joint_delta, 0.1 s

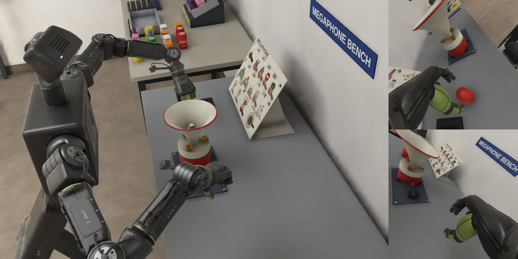R joints 43 69 -38 121 82 -54 -2, 450 -218 203, 15 15 -98, 69 69 21, 44, tips 15 17 124, 24 76 125, 7 77 125, -10 40 66, -21 39 59. L joints 90 74 -109 77 134 -65 -88, 440 421 97, 0 -1 -100, -26 97 -1, 67, tips 15 -5 125, 24 -88 125, 6 -88 125, -10 -40 66, -22 -39 60. Torso joints 450. Base. Camera 287 -1204 1163, 9 80 -59, 98 -18 -8

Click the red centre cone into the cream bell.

R493501493498494512497501t500500500m500500500r500500500l500500499 L483489492488513516481494t500496500i500506500m500505500r500500500l500500500 T508
